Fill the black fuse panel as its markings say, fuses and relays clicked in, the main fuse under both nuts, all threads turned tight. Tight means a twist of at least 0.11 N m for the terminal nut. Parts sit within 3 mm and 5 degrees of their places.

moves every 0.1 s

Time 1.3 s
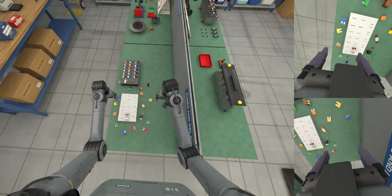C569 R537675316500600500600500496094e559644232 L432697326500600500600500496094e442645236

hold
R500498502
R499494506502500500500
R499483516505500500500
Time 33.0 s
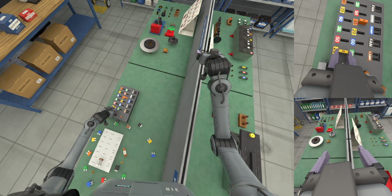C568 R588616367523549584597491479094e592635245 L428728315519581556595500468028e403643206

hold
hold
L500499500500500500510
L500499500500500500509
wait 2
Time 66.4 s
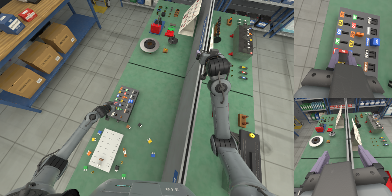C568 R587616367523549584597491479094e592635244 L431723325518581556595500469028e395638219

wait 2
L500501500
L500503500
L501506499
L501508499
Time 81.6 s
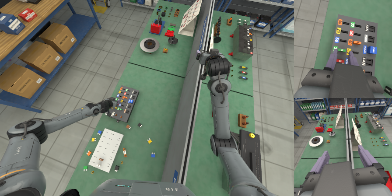C568 R588616367523549584597491479094e592635245 L434721333519582554595499469036e382611255

L503489461488499502500
L504498447484499503500e488488495
L504502437482499504500e491490496
L504503433480499505500
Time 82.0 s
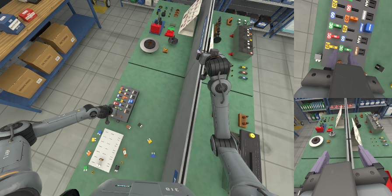C568 R587616367523549584597491479094e592635245 L436718311514592536596497471036e376606252

L505503431479499505500
L505502431480499505500
L504502431480499506500e504504502
L504502431479499506500e507506505
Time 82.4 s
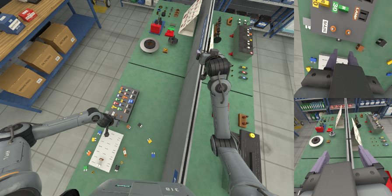C568 R587616367523549584597491479094e592635245 L438719278505600503596496473036e376607251

L504501431479499505500e509509504
L504501430479499505500e511513503
L505500430479499506500e513515503
L505499430479499506500e515517502
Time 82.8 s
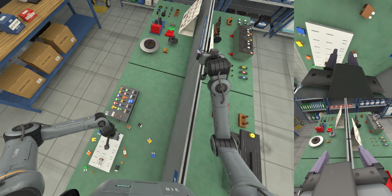C568 R588616367523549584597491479094e592635245 L440718248498596474597496476036e380611252

L505499430480498506500e516519500
L505500430480499507500e518521498
L505501431480499506500e520522497
L505508435480499506500e524521502
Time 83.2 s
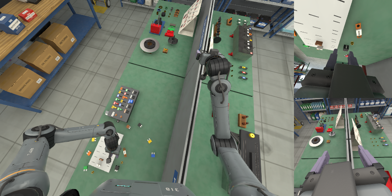C568 R588616367523549584597491479094e592635244 L442719217490584446598498479036e387620251

L504519439482499506500e529525500
L504526452486499505500
L502526467490500503500
L501521484495500501500
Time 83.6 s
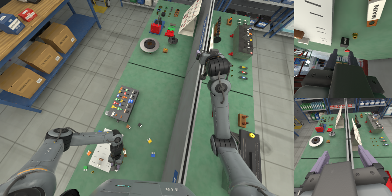C568 R588616367523549584597491479094e592634245 L444729199486571431598500480036e399630249

L500513495
hold
L500501501500500500500
hold
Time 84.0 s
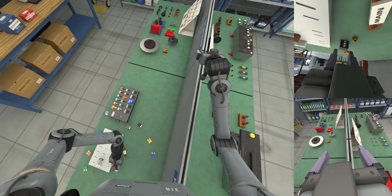C568 R587616367523549584597491479094e592635245 L444732198486571431598500480036e401632248

hold
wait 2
L500502500500501500500
L500504500500503500500
L500510500500503500500
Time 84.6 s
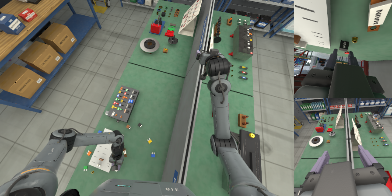C568 R587616367523549584597491479094e592635244 L444732199485571431598500479036e402633248

L500515501500502500500
L500517500
L500515500
L500510500
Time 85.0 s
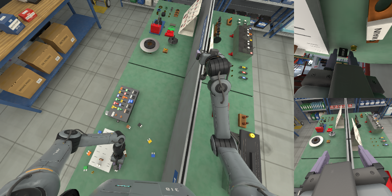C568 R588616367523549584597491479094e592635244 L444739199483571431597500476036e407635248

L500505500
hold
hold
L500502500500500500464
hold
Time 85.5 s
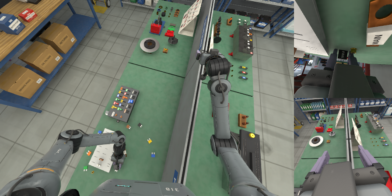C568 R587616367523549584597491479094e592635244 L444740199483570431597500476036e408636247

hold
L500502499501500500500
hold
hold
L500499499
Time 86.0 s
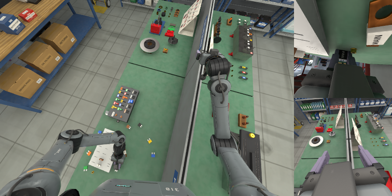C568 R587616367523549584597491479094e592635244 L444740199483570431597500476027e408636247

L500494499
L500482500
L500465503501500500500
L501456512504500499500e475479511
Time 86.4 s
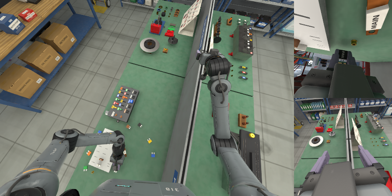C568 R588616367523549584597491479094e592635245 L444732199483571432597500476027e402633248

L503457525508500497500e475474516
L506468542514501495500e480471523
L509484557520501494500e484472521
L511495566523501493500e485477513
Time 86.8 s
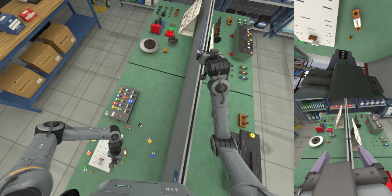C568 R587616367523549584597491479094e592634245 L446718216488585449597499475027e393621257

L511500569524501492500e484483503
L511502570525501492500e484486499
L511502571525500492500e485486499
L511501571525501492500e486486499
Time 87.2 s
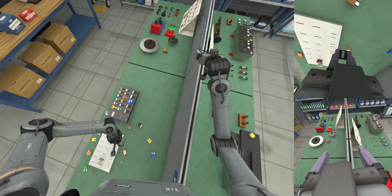C568 R588616367523549584597491479094e592635245 L451719247498599483596497474027e387614258

L510501571526501492500e487488497
L510500571526501493500e489491496
L511499571526501493500e492494497
L511499571526501492500e496496499
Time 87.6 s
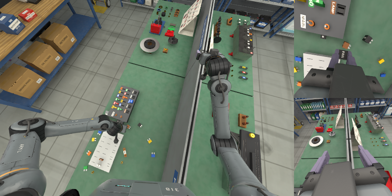C568 R587616367523549584597491479094e592635245 L455719274507598516596498471027e383610257

L510498571526501492500e502499502
L510498570525501493500e509504506
L511500567525501493500e516511508
L509504556522501494500e520515507
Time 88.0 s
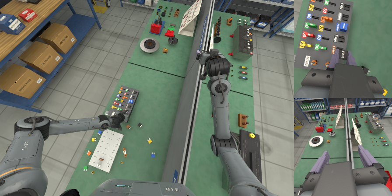C568 R587616367523549584597491479094e592635244 L459718305517585550595499470027e386612259

L506510540516501496500e521517505
L504512524510500498500e518515503
L502509510
L500506502
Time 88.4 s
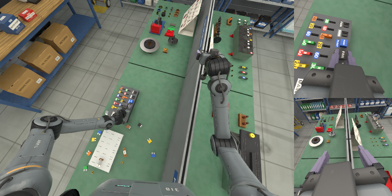C568 R588616367523549584597491479094e592635245 L461722321521571567595501469027e393617261

hold
hold
hold
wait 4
L500501500
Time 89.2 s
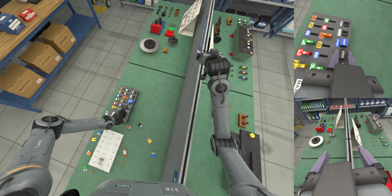C568 R587616367523549584597491479094e592635245 L461723320521571567595500469027e393617261

L500503500
L500506500
L500509500
L500509500
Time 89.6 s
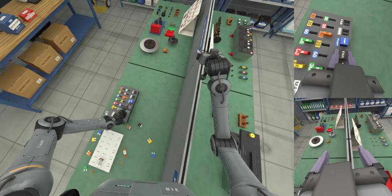C568 R587616367523549584597491479094e592635245 L461725320521571567595500469027e395619261

L500510499
L499513498
L499514497
L499516497
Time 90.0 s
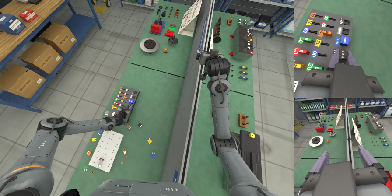C568 R587616367523549584597491479094e592635244 L461727320522570568595500469027e396621260

L499516497
L499513497
L499511497
L500506499
L500501500
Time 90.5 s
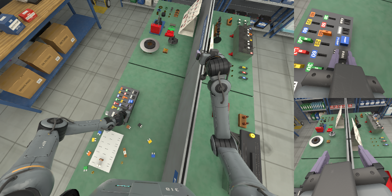C568 R587616367523549584597491479094e592635244 L461727320522570568595500469027e396621259

L501499500
hold
hold
L500499500500500499510
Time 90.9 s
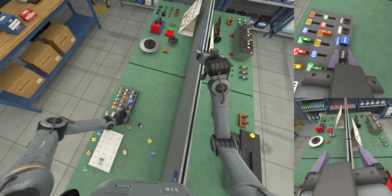C568 R587616367523549584597491479094e592635245 L461727320521571567595501469027e396620260

hold
hold
hold
hold
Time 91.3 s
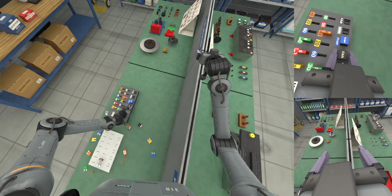C568 R587616367523549584597491479094e592635245 L462727320522571567595500469037e396620260

L500495500e498495504
L500489499
L497480497498499498500
L492476492496497495500
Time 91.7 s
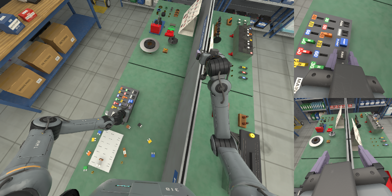C568 R588616367523549584597491479094e592635245 L461722320522571566595498470037e392617260

L481482485493493489500
L472492475488489482500
L463499465483485477500e464479474
L458500462480482474500e465476472
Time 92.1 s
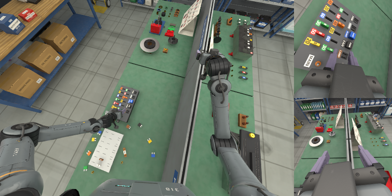C568 R587616367523549584597491479094e592635245 L447717307532576556594466493037e378609252

L456501460478481473500e468476470
L456501459476481474500
L456501459475481476500
L456501460474480478500
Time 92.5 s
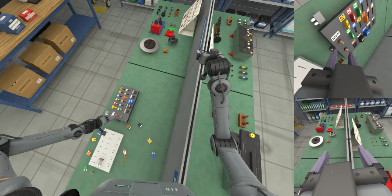C568 R587616367523549584597491479094e592635245 L430717291546578542574440530037e365598238

L456500459473480479500
L455500459472481480500
L455500459471481481500
L458499461471482483500
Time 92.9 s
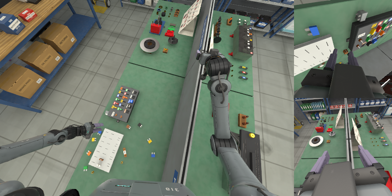C568 R587616367523549584597491479094e592635245 L408717271561576523535448578037e360591230

L468500470477486487500
L478503480484490491500
L483504483486493493500e501507493
L483504483487493494500e501510487
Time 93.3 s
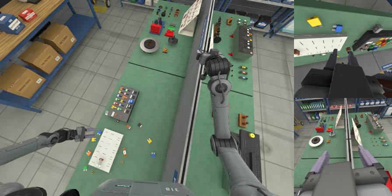C568 R588616367523549584597491479094e592635245 L399718262568572514518464592037e359592227

L480506482486492494500e503514486
L474516477481491493500e510527491
L470525473478490492500
L478526479482491494500
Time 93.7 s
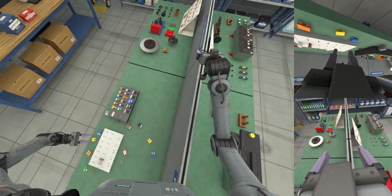C568 R587616367523549584597491479094e592635245 L388724252575566505502490599037e364604224

L487523489489495497500
L495516496e519525510
L499508500499500500500
hold
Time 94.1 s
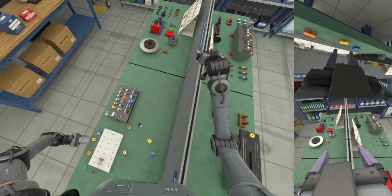C568 R587616367523549584597491479094e592635244 L384731249577564502497500600037e372615228

L499501500
hold
hold
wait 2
L500502500
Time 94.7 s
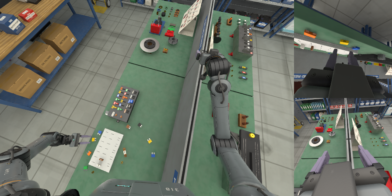C568 R587616367523549584597491479094e592635244 L384731249576564502497500600037e372615228

L501505500
L502511499e515517506
L501516499e525526510
L501518500
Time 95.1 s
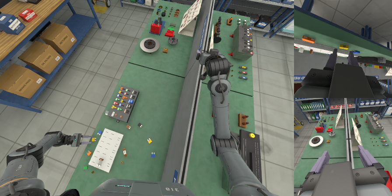C568 R588616367523549584597491479094e592635245 L385737249577564502497500600037e378622230

L501515500
L500509501
L500504500
hold
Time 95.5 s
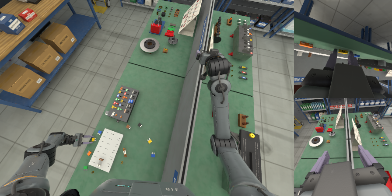C568 R588616367523549584597491479094e592635245 L385740249577564502497500600037e386628232

hold
hold
L500501500500500500463
hold
hold
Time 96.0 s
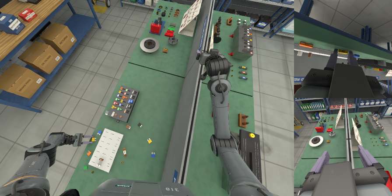C568 R587616367523549584597491479094e592635244 L385740249577564502497500600029e386629232

hold
hold
hold
L500499500e501500502
L500495500e497497503
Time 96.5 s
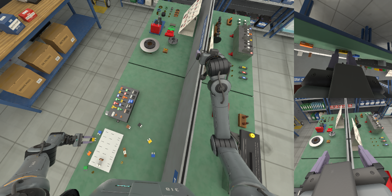C568 R587616367523549584597491479094e592635244 L385740249577564502497500600028e386629233

L500484500e483484500
L499470499
L500461499
L502460500
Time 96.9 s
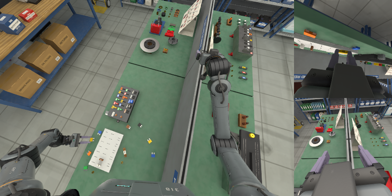C568 R587616367523549584597491479094e592635244 L385729249576565503497500600028e374618228

L502462502501501500500
L505468507505503501500
L512477517512507504500
L523487529520511507500e490483476
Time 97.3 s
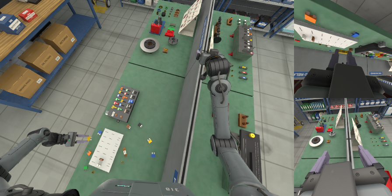C568 R587616367523549584597491479094e592635244 L388716252574567504503491600028e364605215

L532495541528515511500
L538500549532518514500
L540501552533520516500
L540501552532521517500
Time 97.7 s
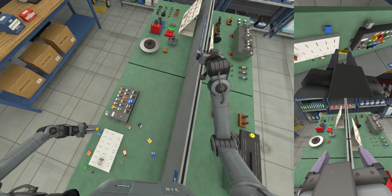C568 R587616367523549584597491479094e592635244 L403715272562576518534453581028e363603210

L539501550531521519500
L539501551530522520500
L539501550528522522500
L539500551527523523500
